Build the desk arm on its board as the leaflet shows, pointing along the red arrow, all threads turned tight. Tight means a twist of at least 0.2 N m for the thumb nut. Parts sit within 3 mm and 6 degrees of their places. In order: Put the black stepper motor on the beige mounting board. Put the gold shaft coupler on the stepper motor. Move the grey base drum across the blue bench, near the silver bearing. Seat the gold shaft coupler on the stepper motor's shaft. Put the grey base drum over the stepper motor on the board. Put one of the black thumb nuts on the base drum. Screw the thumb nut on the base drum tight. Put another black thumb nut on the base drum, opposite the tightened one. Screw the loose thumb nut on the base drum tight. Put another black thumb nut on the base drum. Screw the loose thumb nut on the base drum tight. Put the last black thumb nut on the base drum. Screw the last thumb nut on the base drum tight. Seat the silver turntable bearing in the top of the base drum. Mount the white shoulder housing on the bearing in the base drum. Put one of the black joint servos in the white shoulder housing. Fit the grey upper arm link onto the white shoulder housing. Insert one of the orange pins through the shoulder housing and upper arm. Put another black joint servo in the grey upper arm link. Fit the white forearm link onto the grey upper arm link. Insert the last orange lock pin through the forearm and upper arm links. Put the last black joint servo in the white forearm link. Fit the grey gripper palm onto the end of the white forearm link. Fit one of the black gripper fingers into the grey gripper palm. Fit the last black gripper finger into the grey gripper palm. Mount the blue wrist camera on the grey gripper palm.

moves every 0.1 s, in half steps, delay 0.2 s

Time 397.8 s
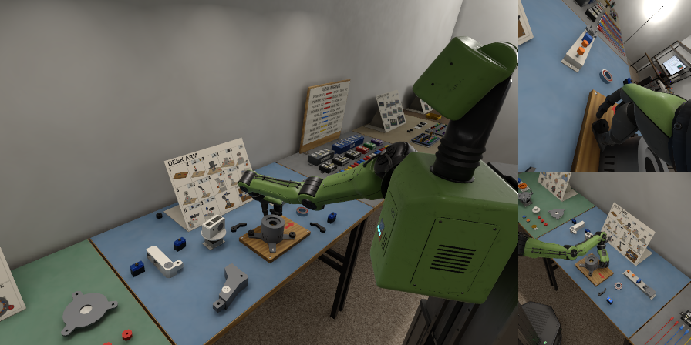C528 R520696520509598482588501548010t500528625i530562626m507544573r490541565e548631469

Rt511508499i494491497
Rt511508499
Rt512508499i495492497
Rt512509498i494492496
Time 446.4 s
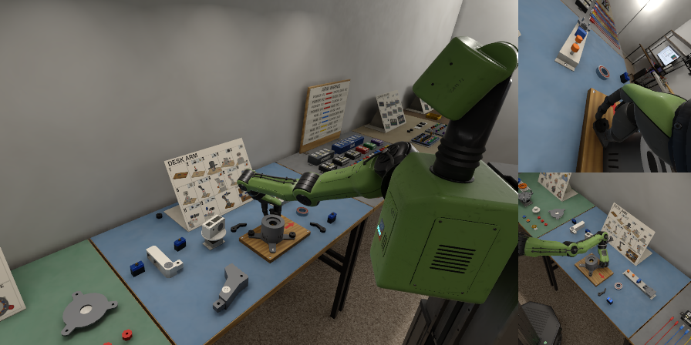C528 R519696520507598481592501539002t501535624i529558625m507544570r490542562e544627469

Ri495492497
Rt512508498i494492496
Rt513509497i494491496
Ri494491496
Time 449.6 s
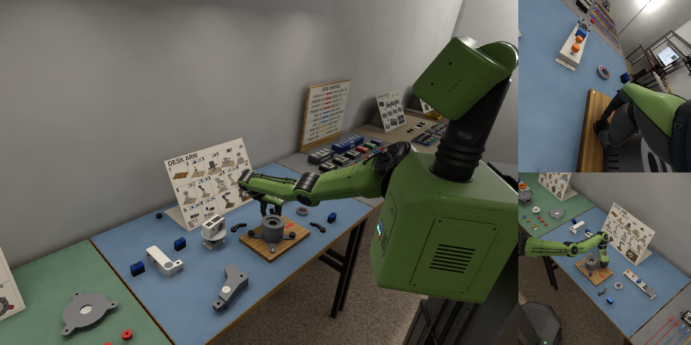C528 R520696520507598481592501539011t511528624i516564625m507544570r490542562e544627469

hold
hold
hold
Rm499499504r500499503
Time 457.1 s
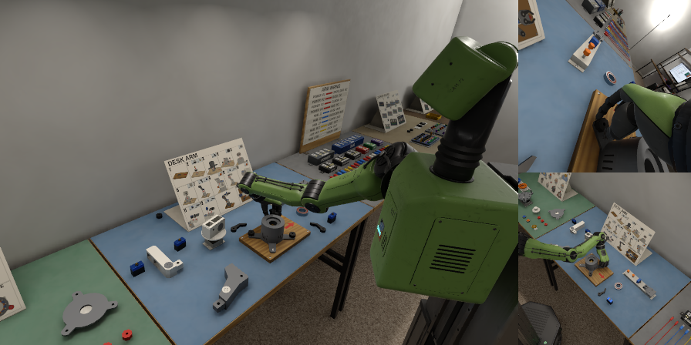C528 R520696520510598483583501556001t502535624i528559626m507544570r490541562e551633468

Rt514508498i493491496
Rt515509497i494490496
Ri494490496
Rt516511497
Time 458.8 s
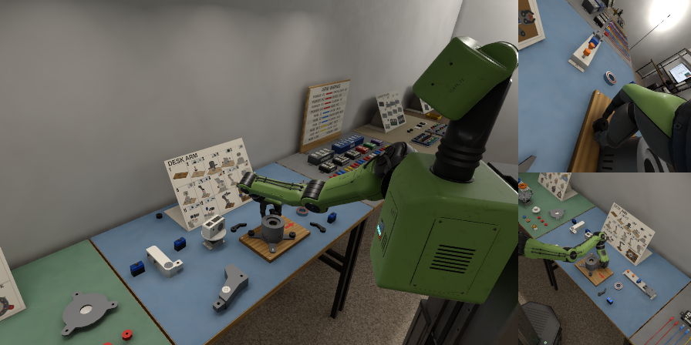C528 R519696520510598483583501556016t516525624i515569625m507543570r490541562e551633468

Rt500493500m499500502
Rm499500502
hold
Rm500500501
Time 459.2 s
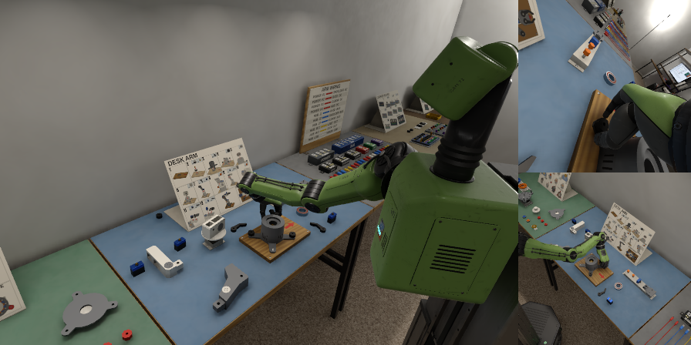C528 R520696520510598483583501556021t515522624i515572626m507543573r490540566e551633468

hold
R498492500
R498478500
R494466502500496498500
R492464501498490500500
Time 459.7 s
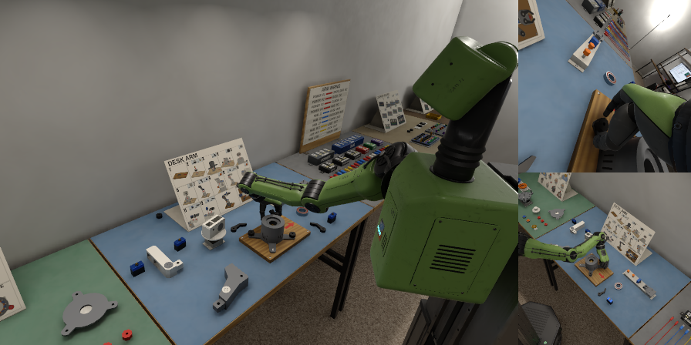C528 R519696519510598483583501556026t515518624i515576626m506543574r490540566e551633469

R482458503496478502500
R468450506494462506500
R457442507494448506500
R454438505494442506500
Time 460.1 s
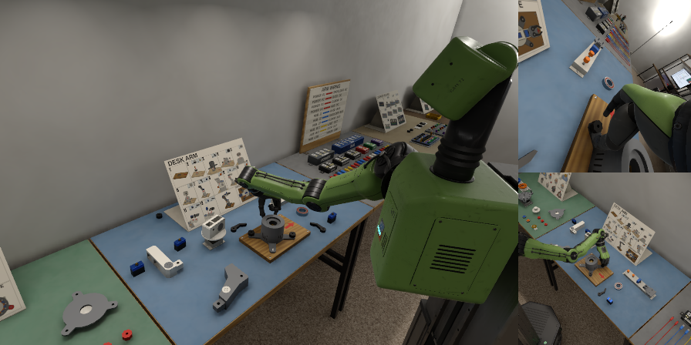C528 R518690520511598483580501560026t515518624i515576626m506543574r490540566e552633470

R456436501496440504500
R458434499498438502500
R460434495500438498500
R464434494502440496500
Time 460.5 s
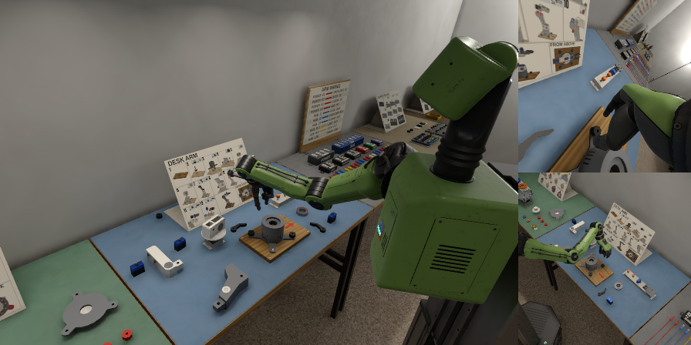C528 R509676521515598483549507587026t515518624i515576626m506543574r490540566e555632472

R467434490504440494500
R471434488507440492500
R473432484509440491500
R477432482513440489500
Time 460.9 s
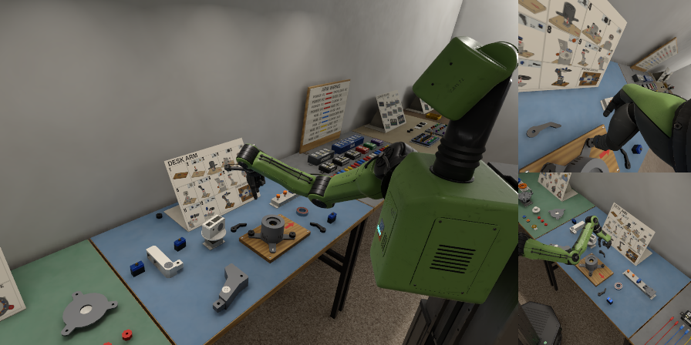C528 R503664521521597491513506599026t515518624i515576626m506543574r490540566e557631473

R479434481515444489500
R483440481515448489500
R487454485513462491500
R495478492506480494500
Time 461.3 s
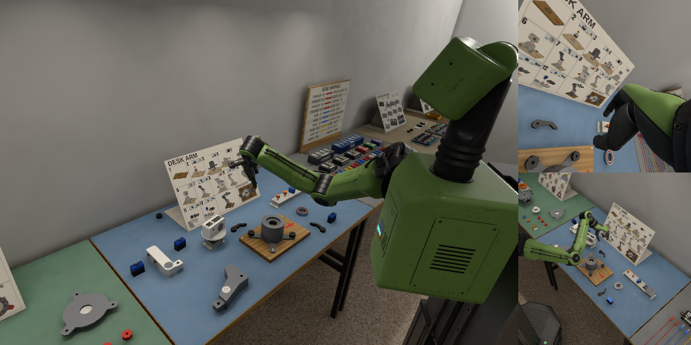C528 R497648518528595512466498594026t515518624i515576626m506543574r490540566e559630475

hold
hold
hold
hold
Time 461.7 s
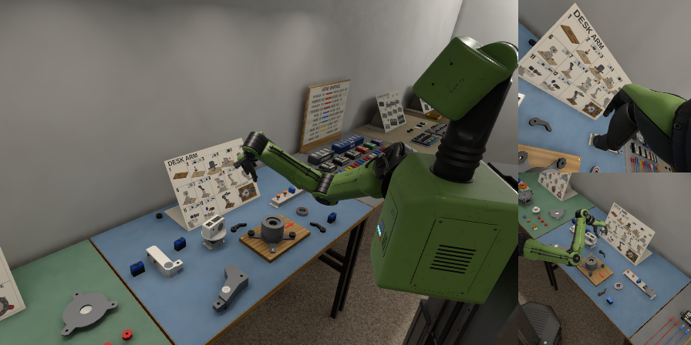C528 R496642516530593523450495586026t515518624i515576626m506543574r490540566e560630476

B504500502
B514500508
B530500516
B544501525
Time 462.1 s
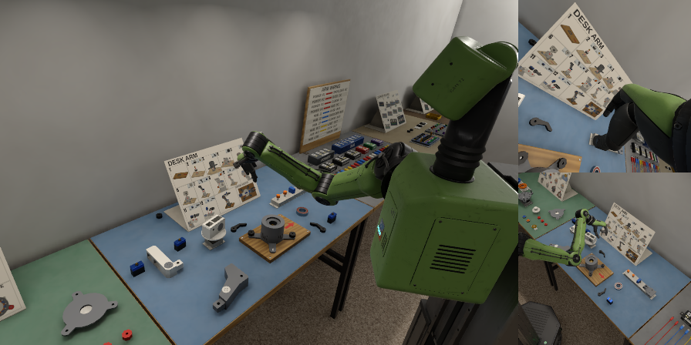C528 R496642516530593522450495587026t515518624i515576626m506543574r490540566e560630476

R486504499 B555502531
B560502534
B562502532
B556502529
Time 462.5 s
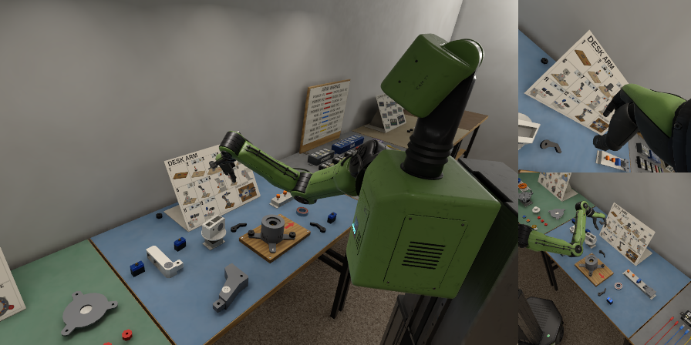C528 R471643512528593524445495583026t515518624i515576626m506543574r490540566e537630476

B547501525
B533501517
R508498501 B518500509
hold
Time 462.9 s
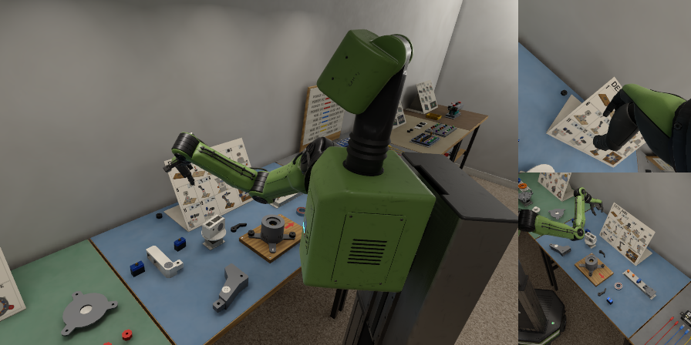C528 R438643505526593526438495579026t515518624i515576626m506543574r490540566e505630473

hold
hold
hold
hold
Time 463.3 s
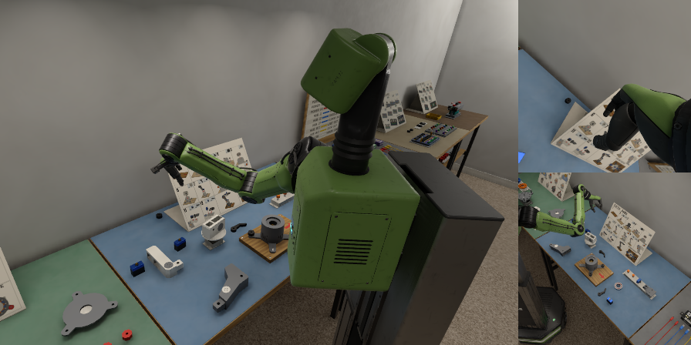C528 R430642503526593527437495577026t515518624i515576626m506543574r490540566e499630473

hold
hold
hold
R500504500
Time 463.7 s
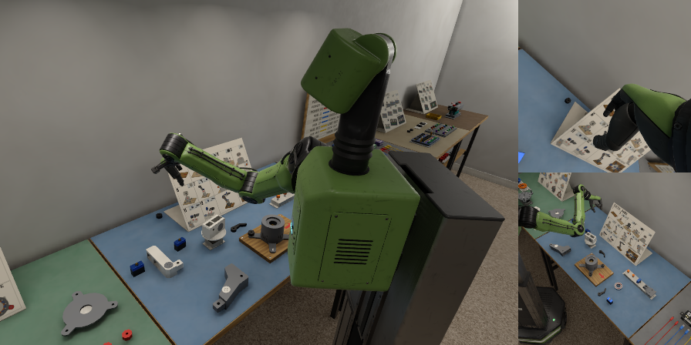C528 R429643503526593527437495577026t515518624i515576626m506543574r490540566e499630473

R498514500e500514500
R500526500e500526500
R500536500e500538500
R500546500e502544500
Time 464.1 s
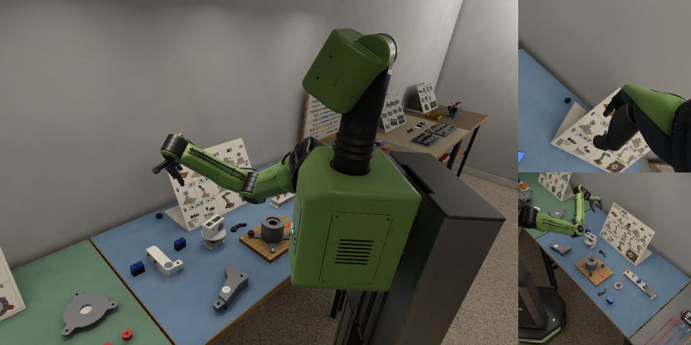C528 R429644503526593527437495577026t515518624i515576626m506543574r490540566e500631473

R500554498e504548498
R500550498e502546498
R500546500e502544500
R500540500e500542500
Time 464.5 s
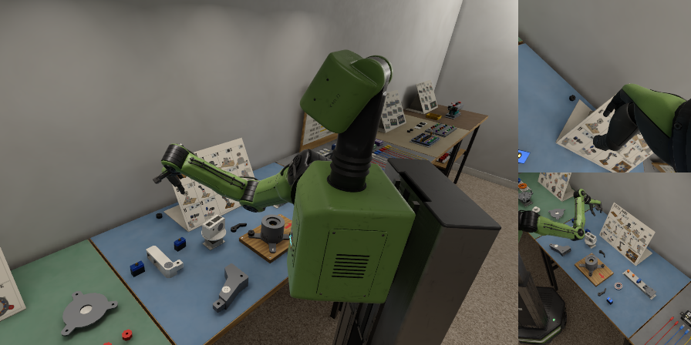C528 R430653503526593527437495577026t515518624i515576626m506543574r490540566e500640473

R500542500e500542500
R500540500e498542500
R500542498e500544500
R500542498e500544500
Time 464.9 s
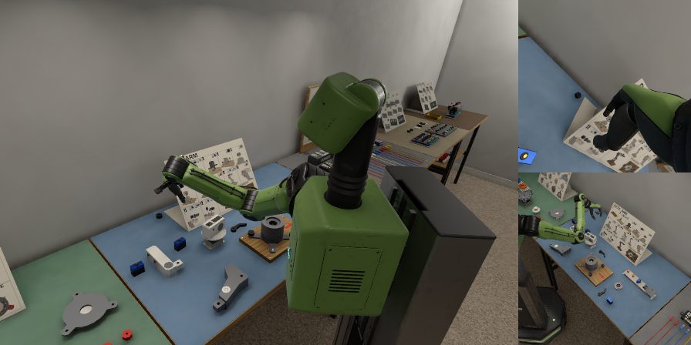C528 R430661503526593527437495577026t515518624i515576626m506543574r490540566e500648473

R500544500e500544500
R500544500e500544500
R500544500e500544500
R500544500e500544500
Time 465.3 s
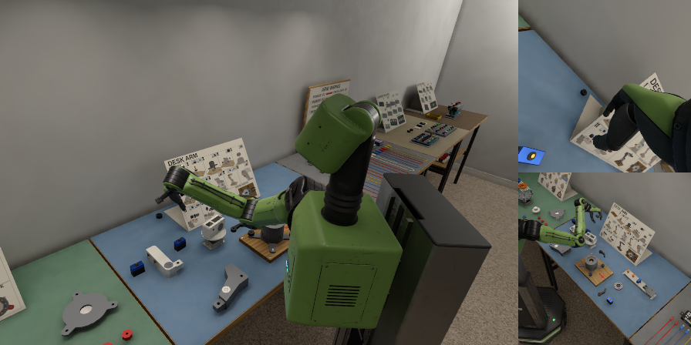C528 R430671503526593527437495577026t515518624i515576626m506543574r490540566e500657473

R500544500e500544500
R500542498e498544500
R500538498e498544500
R498532500e496540502
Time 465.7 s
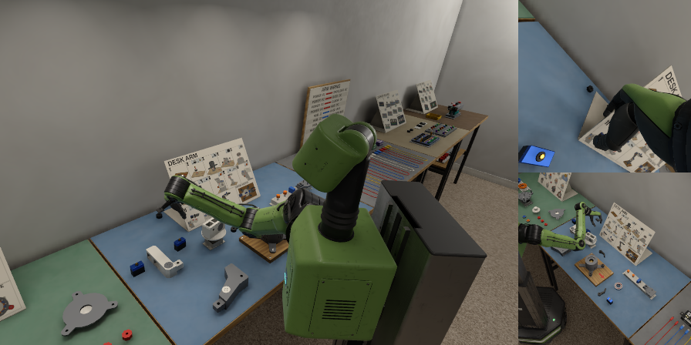C528 R430680503526593527437495577026t515518624i515576626m506543574r490540566e500667473

R500522500e496530502
R500512500
hold
hold
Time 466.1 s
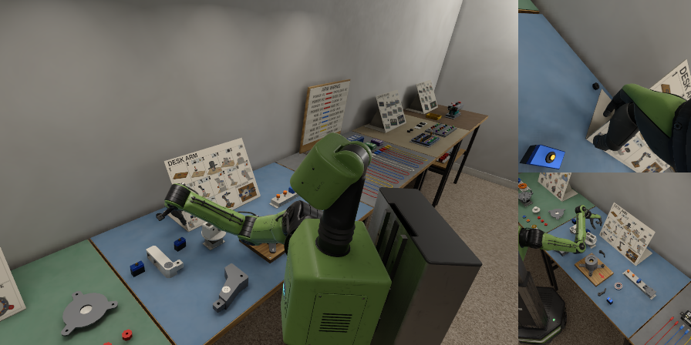C528 R429687503526593527437495577026t515518624i515576626m506543574r490540566e499675473

hold
hold
R474492506496498504500
R445482512491498507500
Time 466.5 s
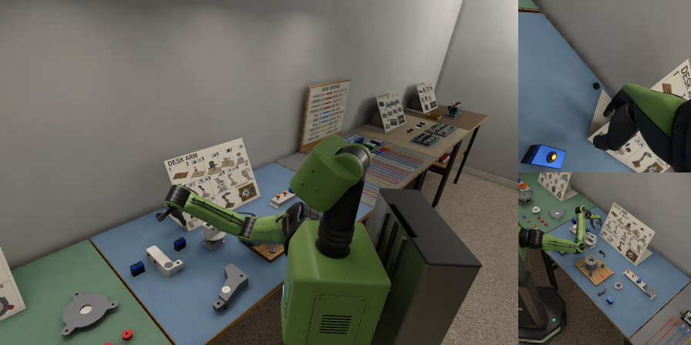C528 R429687503526593527437495577026t515518624i515576626m506543574r490540566e499675473

R421472517489496511500
R413468518489494513500
R408464520489492513500
R412466522489492513500
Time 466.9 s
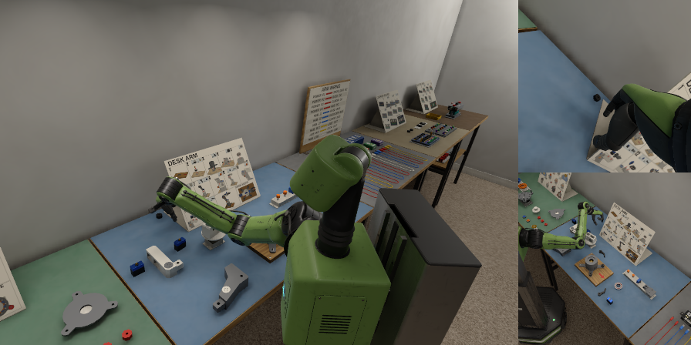C528 R418684505520596521435497576026t515518624i515576626m506543574r490540566e491672470

R434486534493492508500
R459510549498494500500
R483532569500496496500
R497540578500498496500
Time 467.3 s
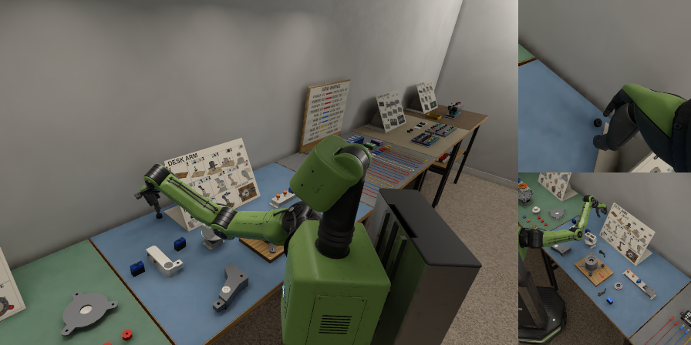C528 R402679511514598516432498573026t515518624i515576626m506543574r490540566e478662466

R495538574
R490526559498498502500
R492514536
hold
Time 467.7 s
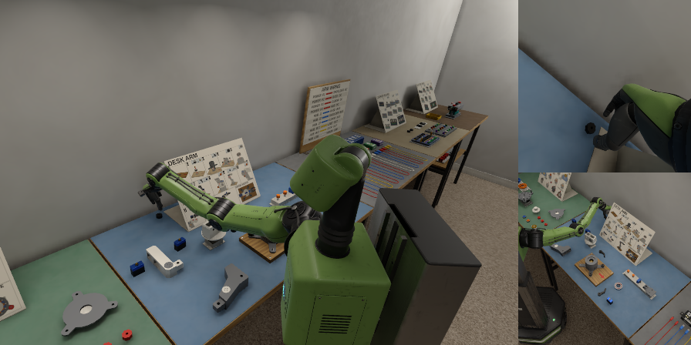C528 R400687525516598515431500572026t515518624i515576626m506543574r490540566e475655468

hold
hold
hold
hold
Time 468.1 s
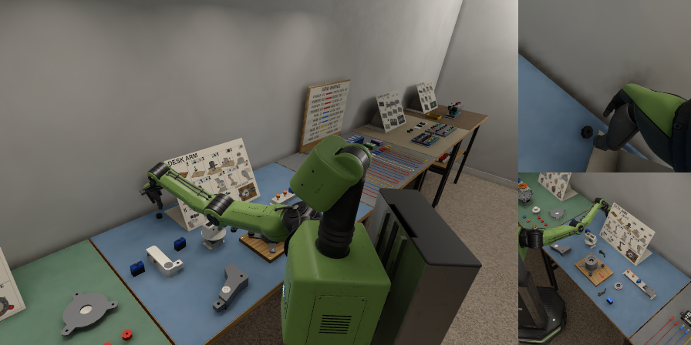C528 R399688528515598514430500572026t515518624i515576626m506543574r490540566e473651468

hold
R502524502
R506546504
R506560502
R502554500
R500544498
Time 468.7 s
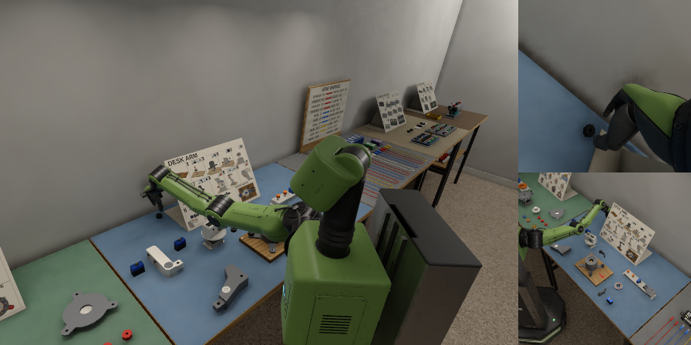C528 R400692529515598515430500572026t515518624i515576626m506543574r490540566e473652468

R500532498
R500518500
hold
hold
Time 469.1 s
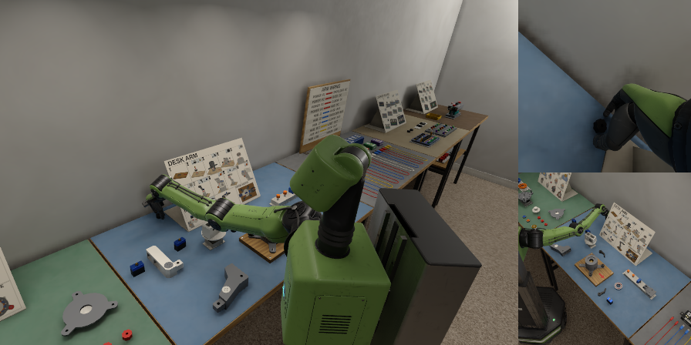C528 R400702529515598514430500572026t515518624i515576626m506543574r490540566e474655467

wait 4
R500500498t500505500i500495500
hold
Rt500505500i500495500
Rt500504500i500494500
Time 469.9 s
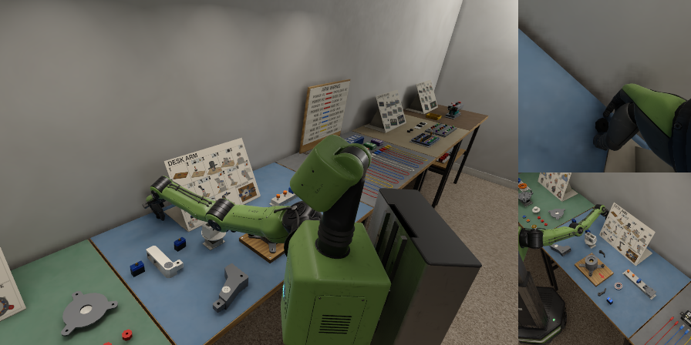C528 R400702529515598515430500572023t515520624i515574626m506543574r490540566e474655467

Rt500504500i500494500
Ri500494500
Rt499504500i500494500
Rt500504500i501494500
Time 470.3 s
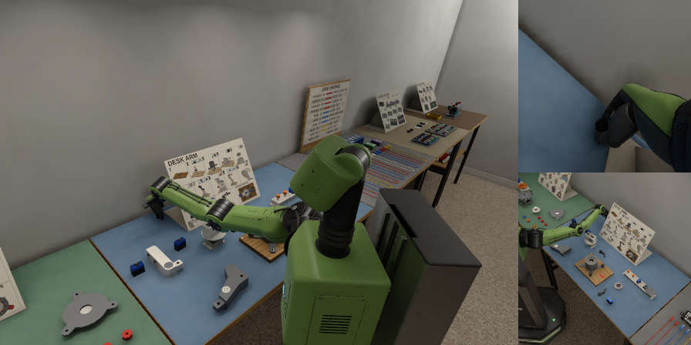C528 R400702529515598515430500572016t515525624i515569626m506543574r490540566e474655467

Rt500501500
R500500498t501503499i501494498m500500499
Rt501508498i501490497m500500497r500501498
Rt501513497i501488496r500500497
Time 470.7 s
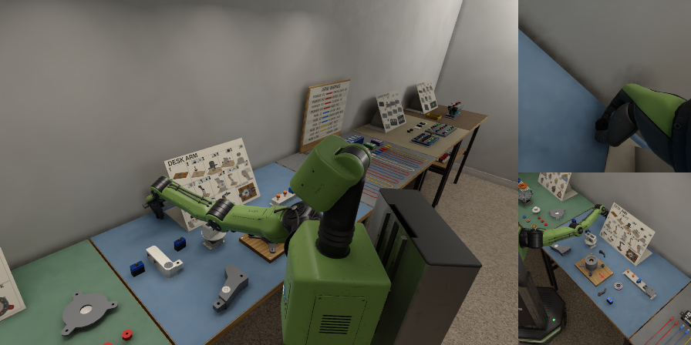C528 R400702529515598515430500572012t515527625i515565626m506543574r490540566e474655467

R500498500500498500500i501490497m500500497
Rt502513497i502489497m500500497r500500497
Rt502511497i502491497m500500497r500500497
R500500500500500500500t502507498i501494498m500500497
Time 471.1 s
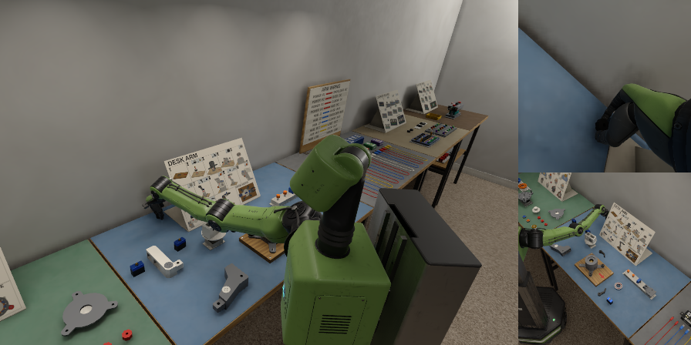C528 R400702529515598515430500571011t515527624i515563625m506543571r490540563e474655467

Rt501506499i500495499m500500497r500501497
R500496498m500500497r500501498
R496482494
R493470487500498500500r500501500
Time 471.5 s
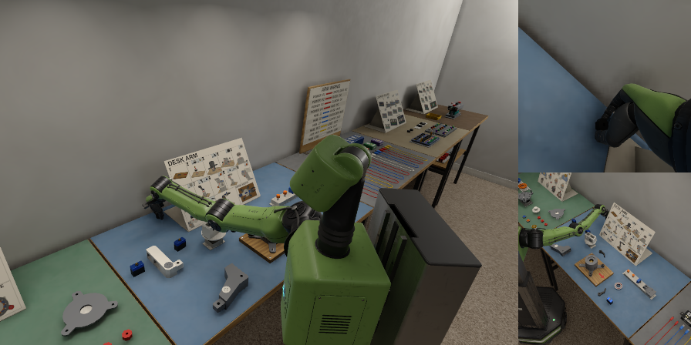C528 R400702529515598515430500571012t515527624i515564626m506544567r490541559e474655467

R484466465500494500500
R478470438502490500500
R476474416502486498500
R478474406500484498500m500500501
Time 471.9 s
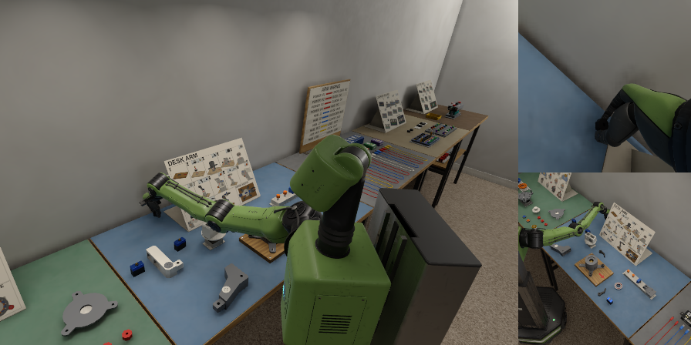C528 R398697524515598515428500569012t515527624i515564626m506544566r490542559e474656466

R483474399500484500500t501508498i501492498m500501500
R491476397498486500500t501509498i501491498m500501499r500500499
R499478400498486500500t501510497i501490497m500501498r500501498
R505478404498486500500t501511497i502489497m500501498
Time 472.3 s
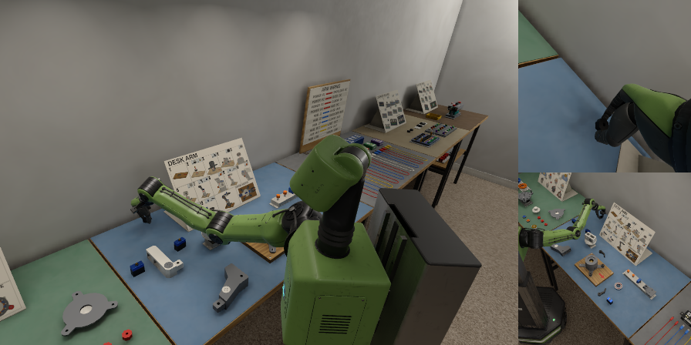C528 R394691505513597518421499561012t515527624i515564626m506544566r490542559e474664461

R510484416498488500500t501512497i502488496r500501498
R511488433498490500500m500500498
R505492460
R501498486498498498500t501511498i501491498
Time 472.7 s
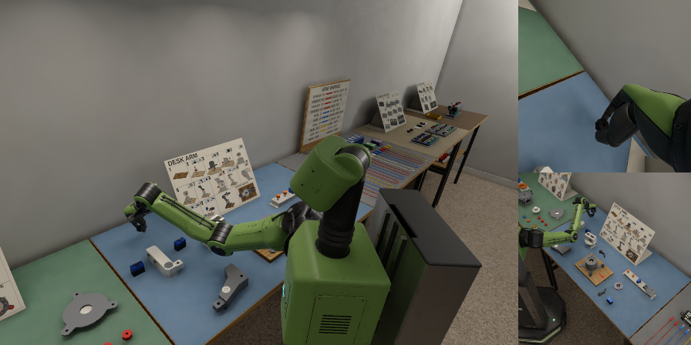C528 R395688488511598519416499554012t515528624i515563626m506545564r490543557e476671456

Rt501507499i500495499
R498500500t501506499i500496499m500500502r500499501
Ri501494499m500500503r500499502
B495500504
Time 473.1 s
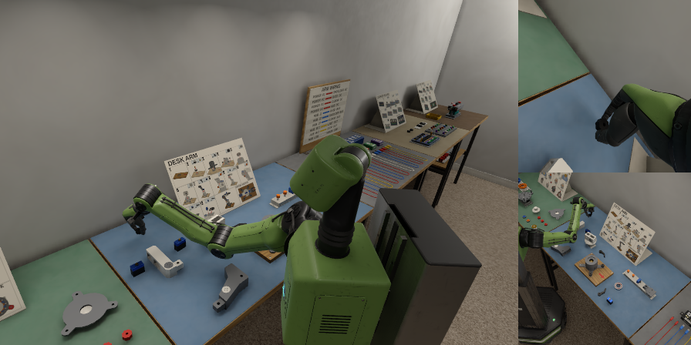C528 R396687483511598518415500552012t515528625i515564626m506545563r490543556e476673454

Rm500499502r500500502 B485500510
B474500517
B464499522
R504496498 B454499529
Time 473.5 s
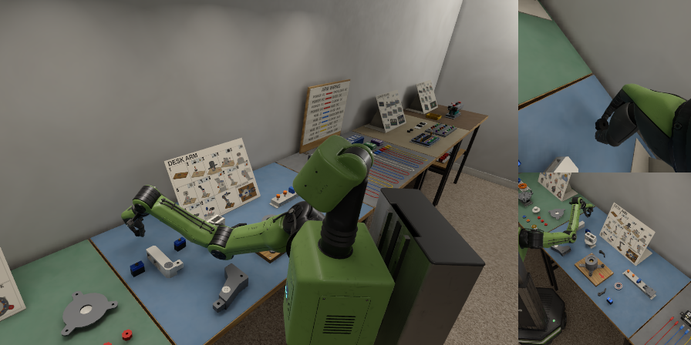C528 R396688480511598518414501550012t515528625i515564626m507544566r490542558e477672453

B445499535
B439498539
B434498544
R500500498 B430497547
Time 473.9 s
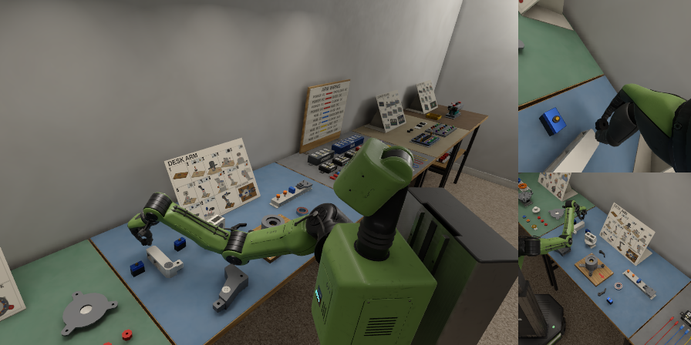C528 R405687469510598519410501544011t515528625i515564626m507544566r490542559e489672448

B428497548
B428497549
R500498500 B430497546
B434497544
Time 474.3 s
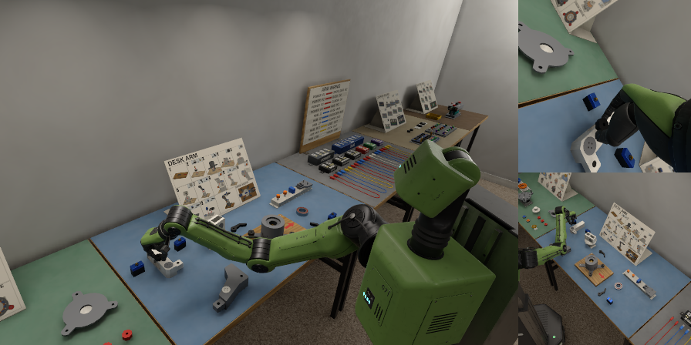C528 R425687448507598520405500530011t515528625i515564626m507544566r490542559e507673440

R498500500500500500500 B439498541
B446498535
B454498531
B463499525
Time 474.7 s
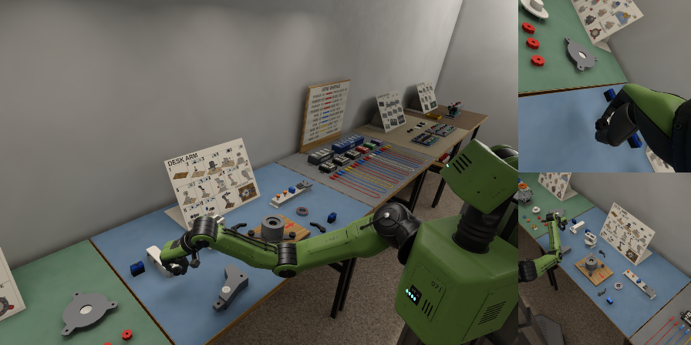C528 R443687434504598521402500518011t515528625i515564626m507544566r490542559e526672436

B473499516
R498502502 B484500509
B493500503
B490500498
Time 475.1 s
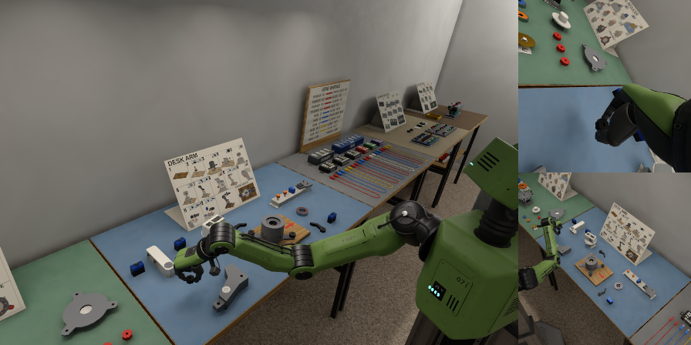C528 R453687427503598521401500511011t515528625i515564626m507544566r490542559e538672435

Rt502505499m500500501 B479500493
B464500487
B452501481
B443501477
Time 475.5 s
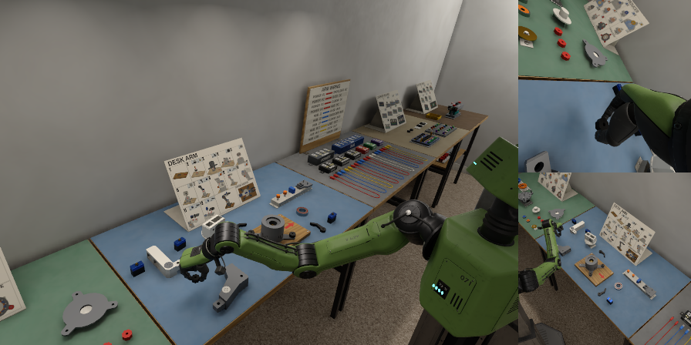C528 R458688431503598521401501512011t516527625i515564626m507544566r490542559e543672437

B437501475
R500500500 B434501475
B433501474
B436501475
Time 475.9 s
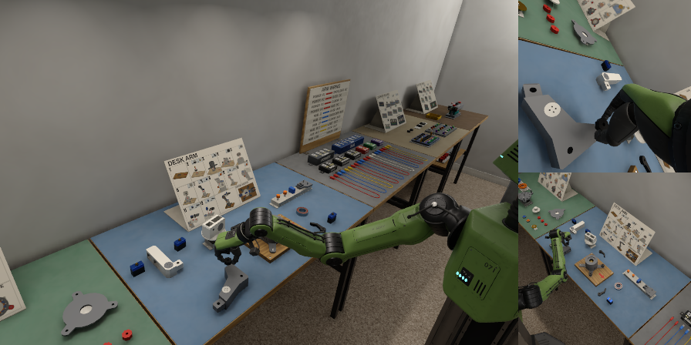C528 R484687452504598521402501519011t516527625i515564626m507544567r490542559e566672451

B442501477
B452501480
R498502498 B463501485
B476501490
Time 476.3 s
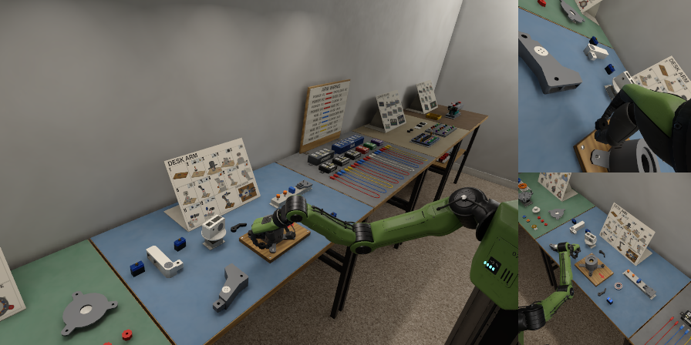C528 R509687470505598520403500524011t516527625i515564626m507544567r490542559e594672466

B489500496
hold
R496502498
hold
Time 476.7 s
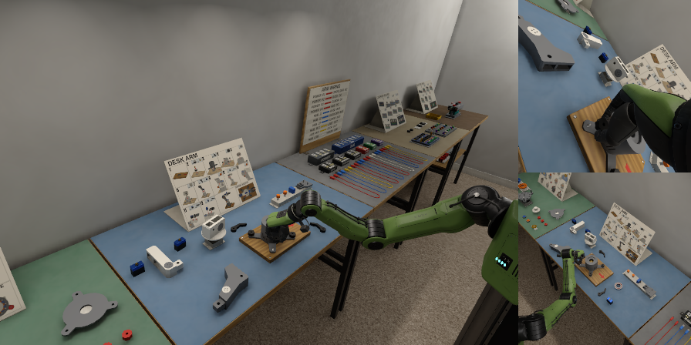C528 R522687479506598520404500528011t516527625i515564626m507544567r490542559e607673472

hold
Rt500506498
hold
hold
